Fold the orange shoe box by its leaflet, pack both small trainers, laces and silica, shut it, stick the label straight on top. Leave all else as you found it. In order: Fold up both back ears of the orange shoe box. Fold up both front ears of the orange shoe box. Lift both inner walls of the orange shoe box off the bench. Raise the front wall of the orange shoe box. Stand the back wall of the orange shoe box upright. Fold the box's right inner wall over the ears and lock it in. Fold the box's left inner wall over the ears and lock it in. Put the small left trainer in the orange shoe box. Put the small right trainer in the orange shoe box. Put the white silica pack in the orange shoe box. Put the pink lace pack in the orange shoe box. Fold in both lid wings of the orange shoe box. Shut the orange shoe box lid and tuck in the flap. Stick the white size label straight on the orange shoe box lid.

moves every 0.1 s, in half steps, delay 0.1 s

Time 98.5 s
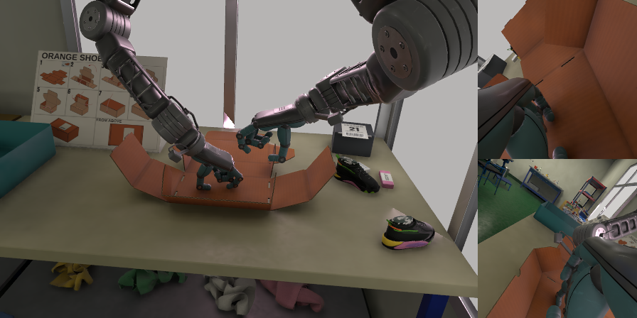C526 R512587446475597503404474509025t517519606i516574608m506544574r490540566e550514363 L487621461500599515401502485023t516480606i517426608m506456574r491460567e411528510

R517512632499500484500 Lt505501502
R515512631498500486500
R514512632498500489500
R511514633499500492500
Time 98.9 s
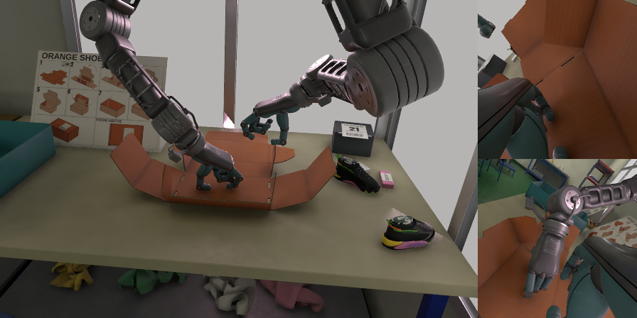C526 R515589473483599501402483509025t517519606i516574608m506544574r490540566e551527387 L487622461500599515401502485023t516480606i517426607m506456574r491460567e411528510

R510514632500500493500
R507516632
R504518625
R505538608501506498500 Lt505502502
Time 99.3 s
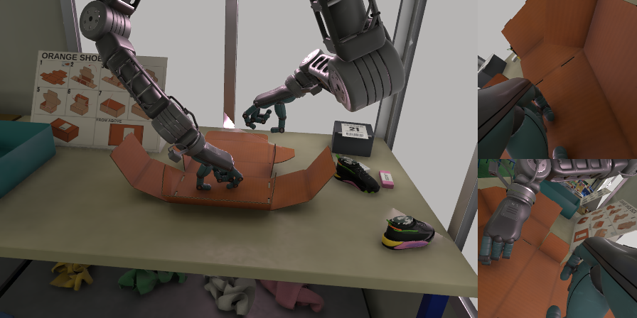C526 R517593499486599501401486509025t517519606i516574608m506544574r490540566e550532413 L487622461500599515401502485023t516480606i517426607m506456574r491460567e411528510

R503562584501514498500
R503590550501520498500 Li498493504
R501604523503522500500
R501594496501518498500 Li498492504
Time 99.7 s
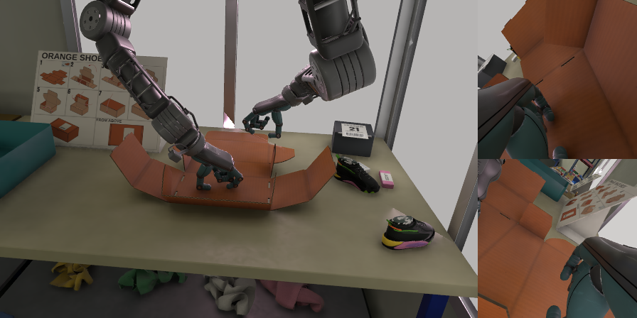C526 R517608512486599503403486520025t517519606i516574608m506544574r490540566e543533426 L487622461500599515401502485023t516480606i516426607m506456574r491460567e411528510

R500566480 Lt505502503
R499532467
R500508460502500501500
R499486462502498504500
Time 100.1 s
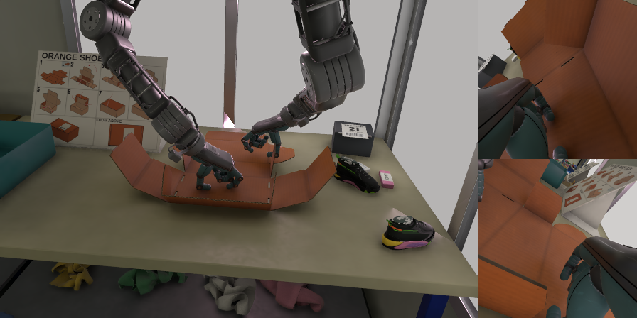C526 R517617507487599503404486524025t517519606i516574608m506544574r490540566e541535423 L487622461500599515401502485023t516480606i516426607m506456574r491460567e411528510

R503472470502494507500
R501462476501492508500
R502460474500492510500
R500458473500494510500 Li498491504
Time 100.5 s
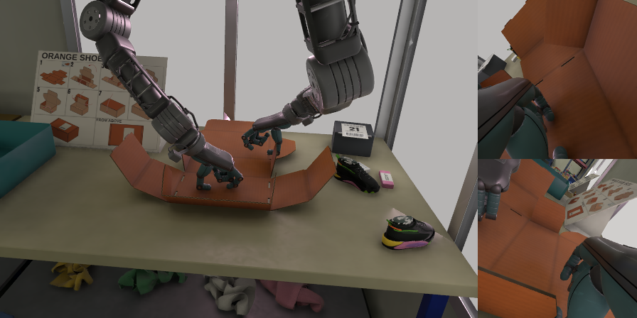C526 R516610502481598504404481519025t514520606i516574608m506544574r490540566e543535416 L487622461500599515401502485023t516480606i516426607m506456574r491460567e411528510

R501462468501494508500 Lt505503503
R499464462506494509500t504500501
R499468457508494509500
R499472454512496507500t506500500
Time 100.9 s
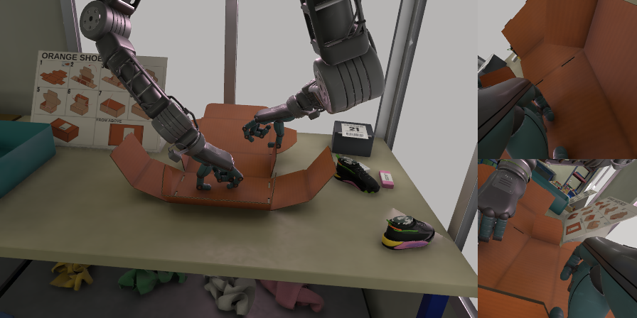C526 R516602496475597508404474513024t513520607i516574608m506544574r490540566e545534409 L487621461500599515401502485024t516480606i516426608m506456574r491460567e411528510

R498476452514498505500e509492437
R498480446515500504500t507500500
R499486444516502502500
R497492443517504500500
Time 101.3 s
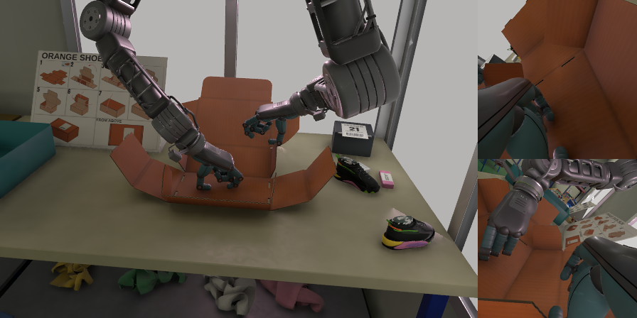C526 R515597488473595518405471509024t515520606i516574608m506544574r490540566e546532396 L487621462500599515401502485024t516480606i516426608m506456574r491460567e411528510

R496498442517504500500t506499500
R494506441517506500500 Lt504503502
R494512444517506500500
R494518444517506500500t505498501
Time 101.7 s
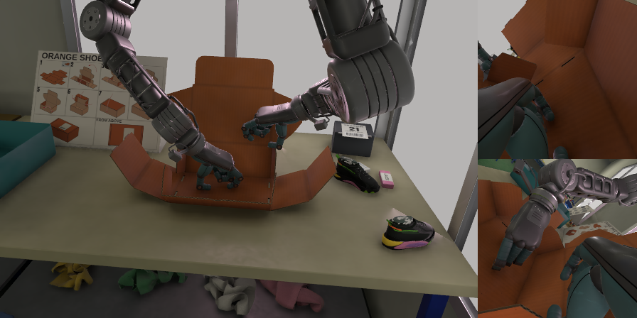C526 R514596479475592531404472508023t517521606i516574608m506544574r490540566e544529382 L487621462500599515401502485024t516480606i516426608m506456574r491460567e411528510

R495522449514506501500
R496520465509504502500
L495512504
Rt503498502 L484480505
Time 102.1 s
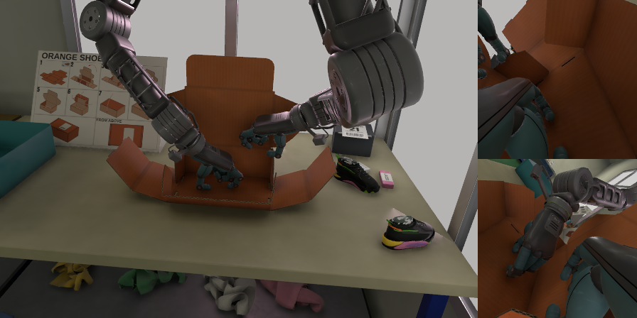C526 R514598472477590538404472509024t518520606i516574608m506544574r490540566e542526374 L487621461500599515401502485024t517480606i516425608m506456574r491460567e411528510

Rt502497502 L468442503
L457408498502502497500t499500500i500500499
L451396489504506495500t497498499i501507497
Rt502497501 L445396480509512492500t497498498i501507497
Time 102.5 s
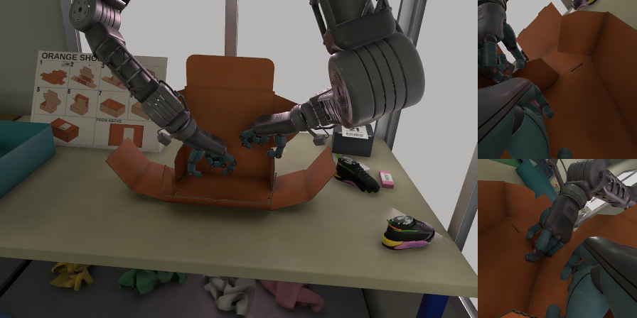C526 R514598472477590538404472509024t517520606i516574608m506544574r490540566e542526374 L480606461502599517401504487028t518482608i515421609m506456574r491460567e401522514

Rt502497501 L439398468514518488500e456460522
L435414450520520487500
L434436434523520492500
Rt502497502 L435470407528518499500
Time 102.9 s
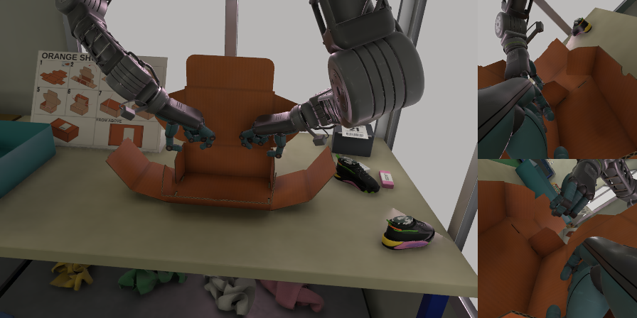C526 R513598472477590538404472509024t517520606i516574608m506544574r490540566e542526374 L467589453511596527401512501025t517481606i516425608m506456574r491460567e394515515

L439496398529514504500
Rt501497501 L462506427521508505500
Rt502496501 L486504472
L499504502502502501500
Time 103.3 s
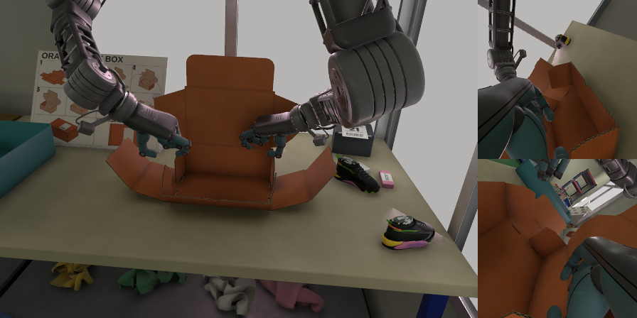C526 R513598472477590538404472509024t516520606i516574608m506544574r490540566e542526374 L459588440512591540401509509025t517481606i516425608m506456574r491460567e396514502

hold
Rt503497501 L500500500
Lt500501502i500498501m500500501
Lt500509510i500488504m499496512r499500505
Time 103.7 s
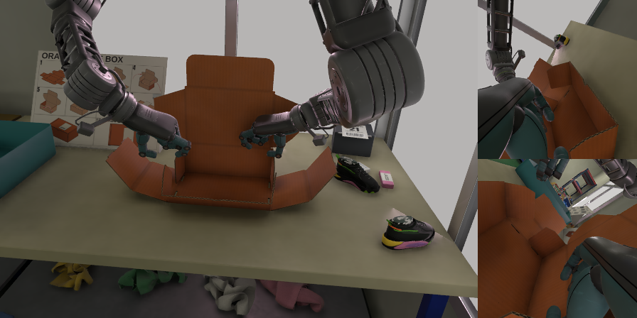C526 R513598472477590538404472509025t517520607i516574608m506544574r490540566e542526374 L459588440512591540401509510025t517481607i516425608m506456574r491460567e396514502

Lt500526514i501465506m498473535r498491528
Rt504496501 Lt500541506i503456500m498436537r496453547
Lt496543491i505462494m499423518r498425535
Lt496529487i504480493m500447499r499428508
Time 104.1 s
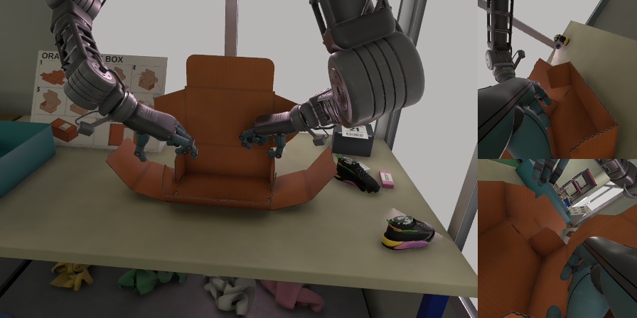C526 R513598472477590538404472509025t517519607i516574608m506544574r490540566e542526374 L459588440512591540401509510096t516523617i519378611m504396616r487416616e396514502

Rt504497500 Lt499513490i502492496m500477494r501459492
Lm500490495
Lt501501497m500494497r500490495
L500506500502500501500t501495505i500505505m500503504r500501503
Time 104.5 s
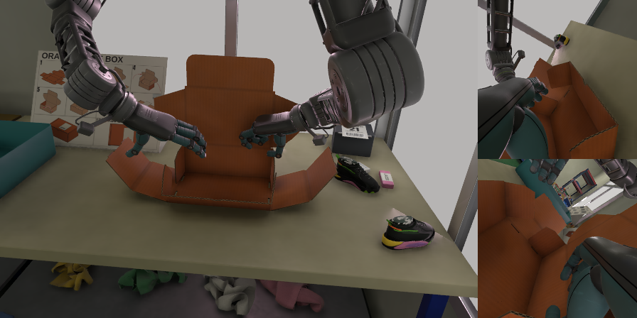C526 R513598472477590538404472509025t518519606i516574608m506544574r490540566e542526374 L459588440512591540401509510096t515536607i521370607m504370608r488373607e396514502

L502514501503500502500t500492507m500509508r500503503
L502522501505498504500t500489508i500513510m500512509r500512509
L503522502505498504500t500490507i500508505m500506504r500505504
L502522501505500504500i500514509m500511508r500511508
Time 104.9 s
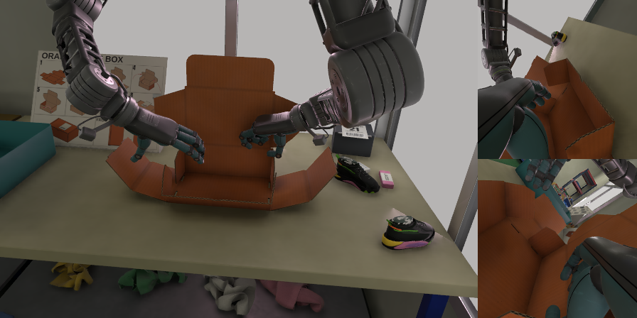C526 R513598472477590538404472509025t518519606i516574608m506544574r490540566e542526374 L459592440510590542401507509096t515525616i521381616m504381618r488381614e397515500

L503522502505500504500t500496503i500506504m500505504r500505503
L502524501505500504500t500497502i500512507m500512506r500512506
Rt504497500 L503522502505500504500t500496502i500507503m500506503r500505503
L502522501505500504500t500493504i500509504m500511503r500511503
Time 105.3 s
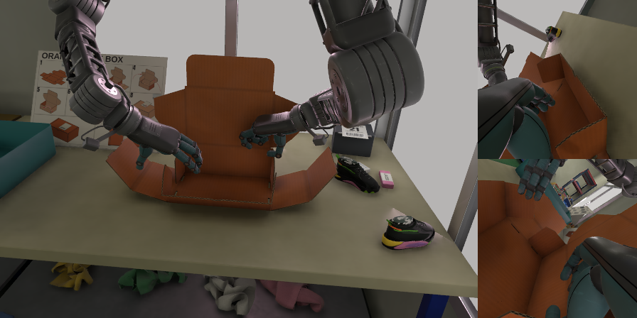C526 R513598472477590538404472508025t518520606i516574608m506544574r490540566e542526374 L460596441508589546401504509096t515519620i521393624m504392625r488392620e399516498

L502522501505500504500t500490505m500505501r500504501
L502524501505500504500t500488503i500504500m500505500r499506501
L502524504505500504500t500494502m500504500r499504500
L502524507505500504500t500493501i500504500m500505500r500505500
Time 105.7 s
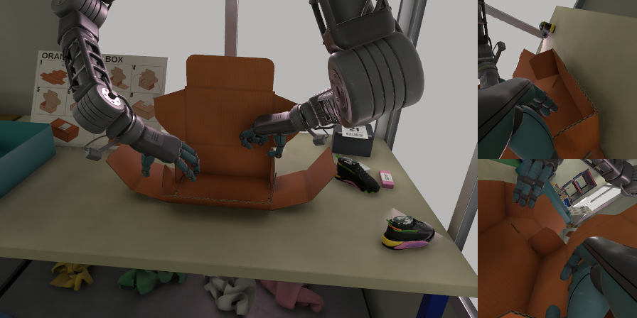C526 R513598472477590538404472508025t518519606i516574608m506544574r490540566e542526374 L460601441506587549400501509091t515507624i520401625m504400625r487399622e402518496

Rt504497499 L501526508505500504500i501505500m500505500r500505500
L501528508506500505500t500490500m500505500r500505500
L500528510506500505500t500497500i500504500m500505500r500505500
Rt503497500 L500528510508500503500t500492500i500504500m500505500r500505500
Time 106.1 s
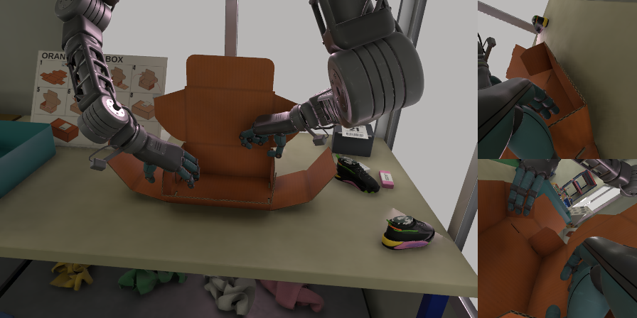C526 R513598472477590538404472508025t518519606i516574608m506544574r490540566e542526374 L460606444503585553400498510077t515498625i521407626m504406625r487406622e404519495

R501510496 L500530513508500503500t500498500i500504500m500505500r500505500
L500532513509500504500i500504500m500505500r500505500
L500530513509500504500t500499500i500504500m500504500r500504500
L501522523509500502500t500493500i500504500m500505500r500505500
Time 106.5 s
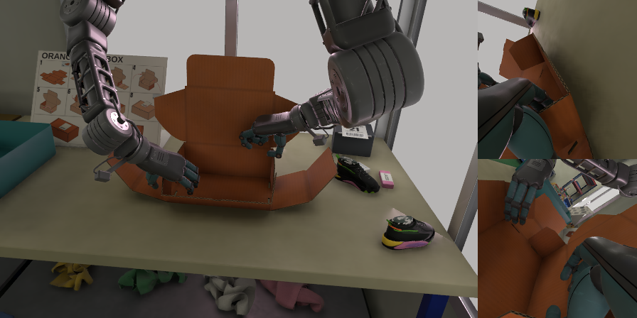C526 R513598472477590538404472508025t517519606i516574608m506544574r490540566e542526374 L460612447501582558401495509068t515496625i521412626m504412625r487412622e408521493

L505512544507500500500i500504500m500505500r500505500
L506504559507500500500t500492500i500505500m500505500r500505500
L505500564510500500500t500498500i500505500m500505500r500505500
L505502561511500498500t500498500i500505500m500504500r500504500
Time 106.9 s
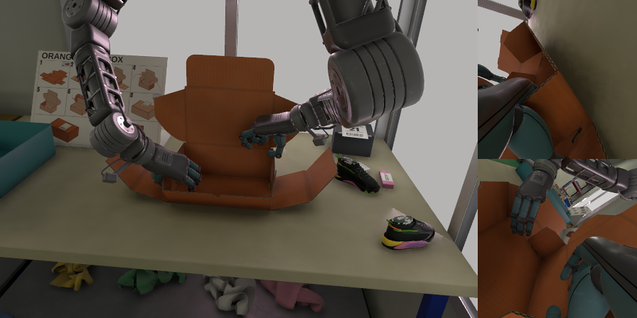C526 R513598472477590538404472508025t517519606i516574608m506544574r490540566e542526374 L461613456501578562401495509054t515488625i521418626m504419625r488418622e406522498

Rt504498500 L506506559513500500500t500501500i500501500m500501500
L506508556513500500500t500494499i500503500m500501500r500504500
L505510551516502499500t501484497i500508499m500504499
Rt504497500 L505512544517502497500t502474495i500513498m500507498
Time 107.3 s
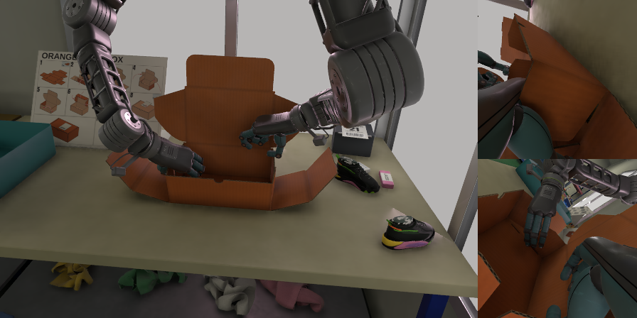C526 R513598472477590538404472508024t517520606i516574608m506544574r490540566e542526374 L463613467502574567401495509043t515481624i521423625m504422625r488423622e404522504

L505514536518500499500t502479495i500511498
L504512528516500499500t500486497i500510498m500509499r500505500
L501510516t500490497i499509498m500509499r500509500
Lt500492498i499507499
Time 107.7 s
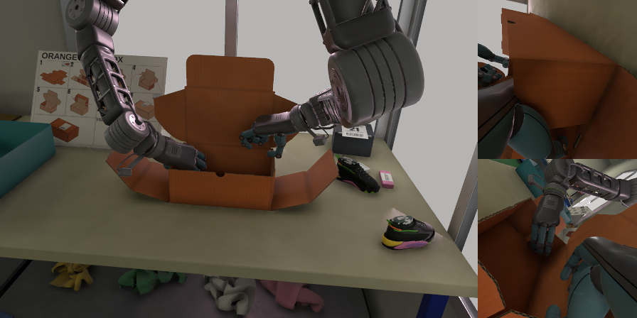C526 R513598472477590538404472508025t518519606i516574608m506544574r490540566e542526374 L464614472503571571401495509009t517460619i521438623m504432623r488428622e405523505

Lt500490497i500508499m500508499r500509500
Lt500491497i500508499m500507500r500507500
Rt504497501 Lt500490497i500508498m500506500r500506500
Lt501489496i500510497m500505499r500505500
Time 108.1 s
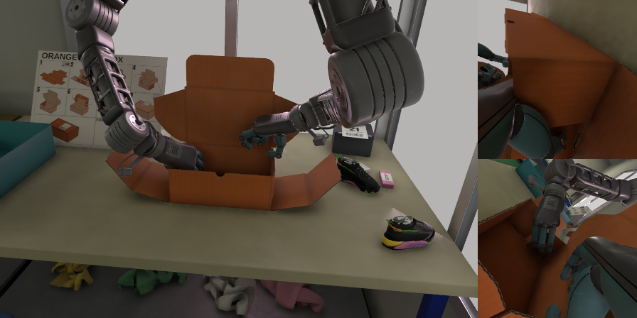C526 R513598472477590538404472508025t518519606i516574608m506544574r490540566e542526374 L464614472503571571401495509000t517456619i520442623m504441623r488438622e405523505

Lt501488495m500504499r500505500
Lt501488495i500512496m500504499r500504500
Li499512496m500503500
Lt500487495
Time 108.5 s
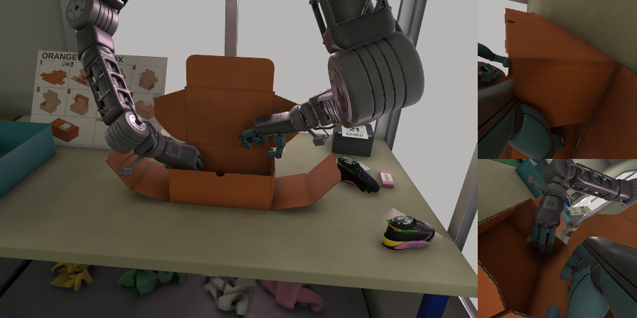C526 R513598472477590538404472508025t518519606i516574608m506544574r490540566e542526374 L464614472503571571401495509000t518456620i521442624m504445622r488443622e405523505

Rt503496501 Lm500501500
hold
Lt501487494
R501506498 Li500512495
R501484498t503496500
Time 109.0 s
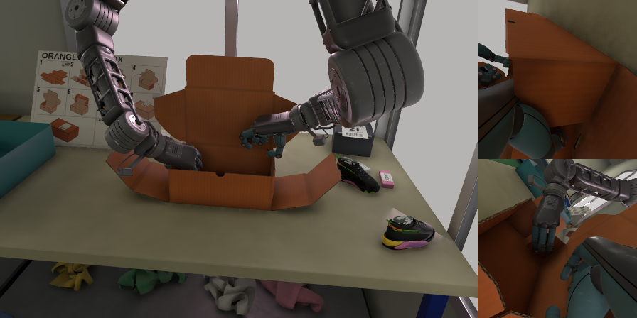C526 R513598472477590538404472509025t518519607i516574608m506544574r490540566e542526374 L464614472503571571401495509000t517455620i520442624m504445623r488443622e405523505

R504456498t503495500
R514438495498500499500t499499500
R529438491495500496500t497503500
R556448482490498493500t497504499
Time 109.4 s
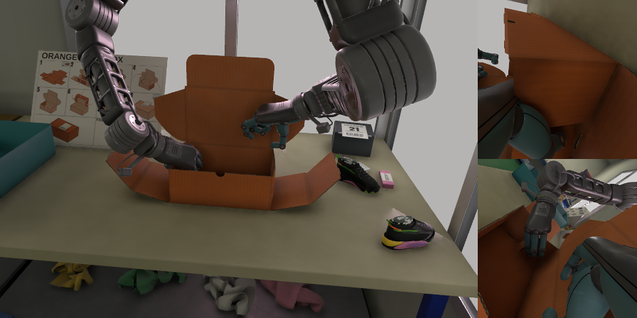C526 R516588471478591536404473509028t519516607i516574608m506544574r490540566e545522371 L464614472503570571401495509000t517455620i520442624m504445623r488443622e405523505

R579456474485496486500
R599464467480496483500t499501500
R599470467480496483500
R568482478488498489500t499500500
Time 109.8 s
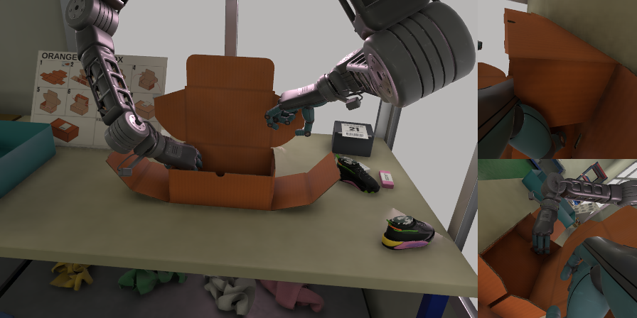C526 R534580464487596524402484509025t517519607i516574608m506544574r490540566e554515368 L464614472503570571401495509000t517455620i520442624m504445623r488443622e405523505

R527494490
R501500498498500499500
hold
hold
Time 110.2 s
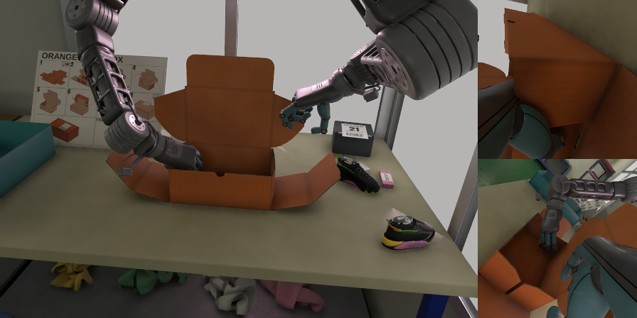C526 R538579463489597522401487509025t516519606i516574608m506544574r490540566e555514368 L464614472503570571401495509000t517455620i520442624m504445623r488443622e405523505

hold
Rt500499501i500503501m500500501
Rt501491509i500512504m499504512r500500506
Rt501474514i501535506m498527535r498509528
Rt500459507i503544501m498564537r496547547
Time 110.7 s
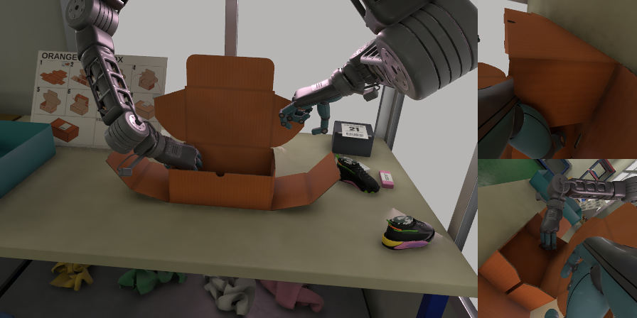C526 R538579463489597522401487509047t517508616i516591614m505550592r490541577e555514368 L464614472503570571401495509000t517455620i520442624m504445623r488443622e405523505

Rt496457492i505538494m499577518r496580532
Rt495471487m500553499r498576506
Rt498487490i502508496m500523494r502543490
Rt501495494m500510495r502516492
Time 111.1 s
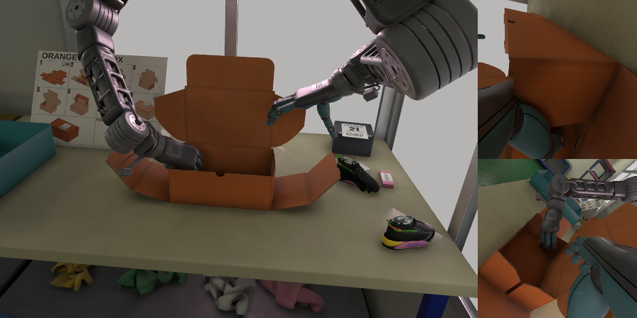C526 R538579463489597522401487509096t513465608i521629608m504625611r486625607e555514368 L464614472503570571401495509000t517455620i520442624m504445623r488443622e405523505

hold
R508502499499500502500t501507507i500490509m500496504r500493507
R520506497498500503500t500510508i500490508m500490508r500491509
R531508495498498503500t500511508i500487509m500488509r500488509
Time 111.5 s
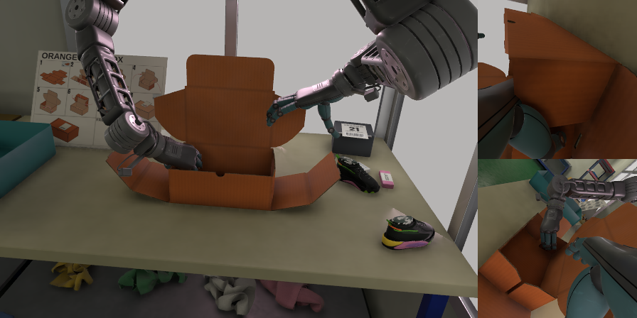C526 R539580463488597522401486509096t515470612i521622614m504624613r487624611e556514369 L464614472503570571401495509000t517455620i520442624m504445623r488443622e405523505

R534508495498498503500t500509506i500493505r500494504
R534508495498500503500i500490506m500489507r500494504
R534510495498500503500t500504502i500495503m500496503r500495503
R534510495498500503500t500503501i500494503m500489505r500488506
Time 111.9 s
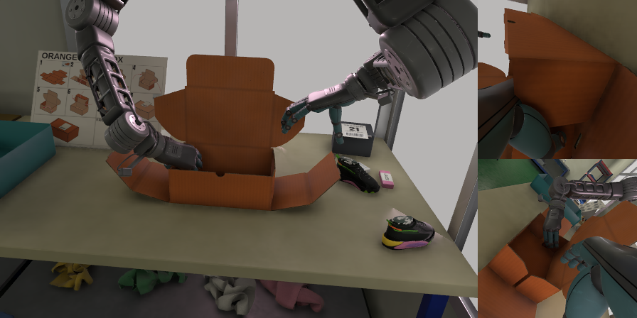C526 R546581461485597520402483509096t515479619i521611621m504612622r488615617e557514370 L464614472503570571401495509000t517455620i520442624m504445623r488443622e405523505

R534508495498498503500t500505503i500496503m500496503r500495503
R534508495495498504500t500508504i500490504m500489503r500489503 Li500513495m500501500
R534510495t500509504m500497501r500496501
R534510495498500503500t500513503i500490502m500489501r500493501
